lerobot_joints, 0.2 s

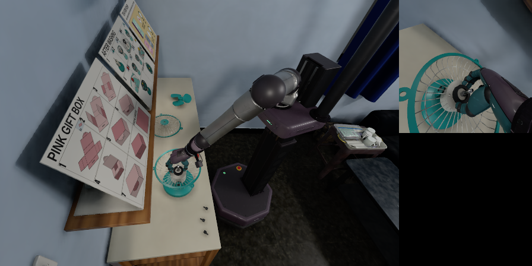R joints -33 71 -29 100 -8 -16 53, 581 41 136, 0 -1 -100, 96 -28 0, 45, tips 17 16 124, 24 76 125, 6 75 125, -10 40 62, -21 40 56. Torso joints 895. Base. Camera 730 540 957, -30 -62 -73, -93 37 8
{"j1.pos": -32.6, "j2.pos": 70.6, "j3.pos": -29.5, "j4.pos": 99.8, "j5.pos": -7.6, "j6.pos": -16.1, "j7.pos": 53.1, "grip.pos": 47, "thumb_x.pos": 17.0, "thumb_y.pos": 15.6, "thumb_z.pos": 124.3, "index_x.pos": 23.7, "index_y.pos": 75.8, "index_z.pos": 125.1, "middle_x.pos": 6.0, "middle_y.pos": 74.9, "middle_z.pos": 124.7, "ring_x.pos": -9.9, "ring_y.pos": 39.8, "ring_z.pos": 61.6, "little_x.pos": -20.9, "little_y.pos": 39.7, "little_z.pos": 55.6, "t1.pos": 895.4, "forward.pos": 0.0, "left.pos": 0.0, "turn_left.pos": 0.0}

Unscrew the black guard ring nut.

{"j1.pos": -18.9, "j2.pos": 68.0, "j3.pos": -22.9, "j4.pos": 99.5, "j5.pos": -38.3, "j6.pos": -31.2, "j7.pos": 45.0, "grip.pos": 31, "thumb_x.pos": 14.9, "thumb_y.pos": 31.8, "thumb_z.pos": 122.3, "index_x.pos": 22.6, "index_y.pos": 68.2, "index_z.pos": 124.1, "middle_x.pos": 6.0, "middle_y.pos": 67.8, "middle_z.pos": 123.0, "ring_x.pos": -9.9, "ring_y.pos": 40.3, "ring_z.pos": 58.6, "little_x.pos": -20.5, "little_y.pos": 40.1, "little_z.pos": 53.6, "t1.pos": 895.4, "forward.pos": -0.1, "left.pos": 0.2, "turn_left.pos": 0.0}
